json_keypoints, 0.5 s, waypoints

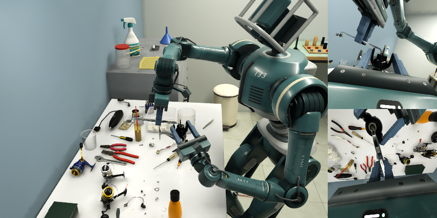R 504 49 1036, 14 -4 -99, 25 97 0, 12. L 425 71 1008, 22 -88 43, -97 -20 9, 56. Base. Camera 691 967 1609, -19 -85 -49, -97 23 -2
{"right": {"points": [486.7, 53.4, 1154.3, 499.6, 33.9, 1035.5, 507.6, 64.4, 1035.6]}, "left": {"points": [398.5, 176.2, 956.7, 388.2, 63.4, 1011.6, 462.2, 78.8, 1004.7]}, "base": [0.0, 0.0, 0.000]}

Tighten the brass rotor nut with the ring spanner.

{"right": {"points": [492.6, 53.2, 1153.4, 507.2, 39.1, 1034.7, 512.2, 58.5, 1034.7]}, "left": {"points": [398.5, 176.0, 957.2, 392.9, 64.3, 1011.9, 457.7, 77.9, 1005.8]}, "base": [0.1, 0.0, 0.000]}
